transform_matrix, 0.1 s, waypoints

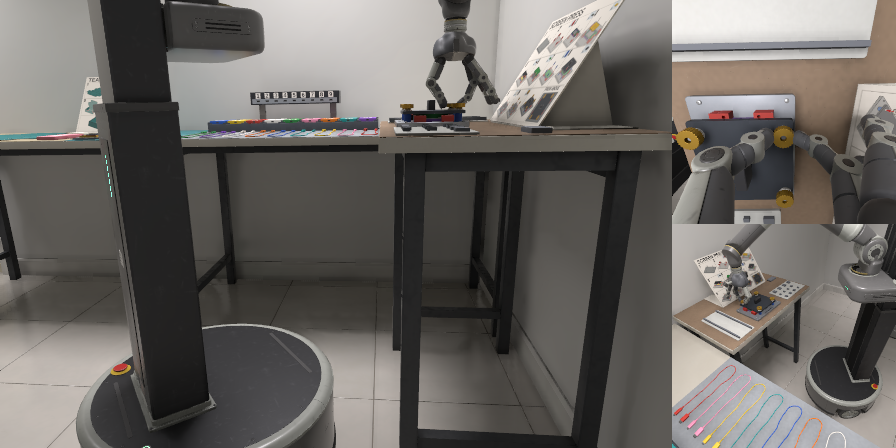R 709 -85 914, 0 0 -100, 74 -67 0, 23, tips 0 -25 175, 30 106 171, 0 21 178, -30 109 169. Base. Camera -258 -996 909, 52 82 -26, 84 -54 -2
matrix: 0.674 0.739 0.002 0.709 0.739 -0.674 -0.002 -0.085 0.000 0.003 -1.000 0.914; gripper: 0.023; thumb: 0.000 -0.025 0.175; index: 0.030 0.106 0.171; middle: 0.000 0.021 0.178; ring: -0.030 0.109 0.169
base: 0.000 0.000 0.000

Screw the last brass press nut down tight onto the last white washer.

matrix: 0.897 0.442 0.002 0.709 0.442 -0.897 -0.003 -0.085 0.000 0.003 -1.000 0.914; gripper: 0.008; thumb: 0.000 -0.003 0.166; index: 0.030 0.101 0.174; middle: 0.000 -0.012 0.162; ring: -0.030 0.100 0.174
